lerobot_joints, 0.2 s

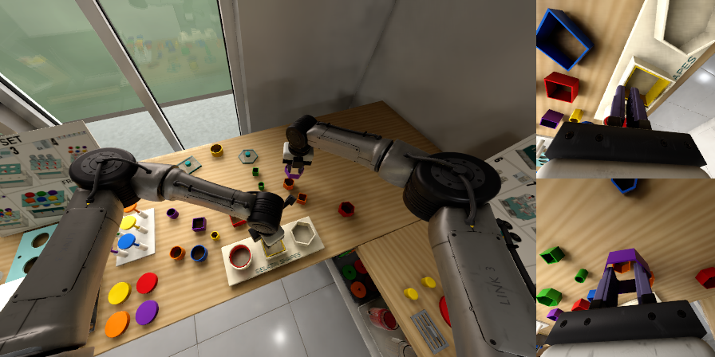R joints 92 12 -109 67 99 -74 53, 628 -54 96, 0 0 -100, 0 -100 0, 27. L joints 86 22 -103 119 79 -79 49, 381 26 75, 0 0 -100, -76 -65 0, 7. Torso joints 312. Base. Camera 229 7 628, 54 5 -84, 10 -100 0
{"right_j1.pos": 92.0, "right_j2.pos": 12.3, "right_j3.pos": -108.6, "right_j4.pos": 66.6, "right_j5.pos": 99.2, "right_j6.pos": -74.0, "right_j7.pos": 52.5, "right_grip.pos": 29, "left_j1.pos": 85.6, "left_j2.pos": 21.8, "left_j3.pos": -103.2, "left_j4.pos": 118.7, "left_j5.pos": 79.3, "left_j6.pos": -79.1, "left_j7.pos": 48.6, "left_grip.pos": 8, "t1.pos": 311.9, "forward.pos": 0.0, "left.pos": 0.0, "turn_left.pos": 0.0}

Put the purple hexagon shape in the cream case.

{"right_j1.pos": 92.0, "right_j2.pos": 12.3, "right_j3.pos": -108.6, "right_j4.pos": 66.5, "right_j5.pos": 99.2, "right_j6.pos": -74.1, "right_j7.pos": 52.5, "right_grip.pos": 32, "left_j1.pos": 85.6, "left_j2.pos": 21.8, "left_j3.pos": -103.2, "left_j4.pos": 118.7, "left_j5.pos": 79.3, "left_j6.pos": -79.1, "left_j7.pos": 48.6, "left_grip.pos": 9, "t1.pos": 311.9, "forward.pos": 0.0, "left.pos": 0.0, "turn_left.pos": -0.6}
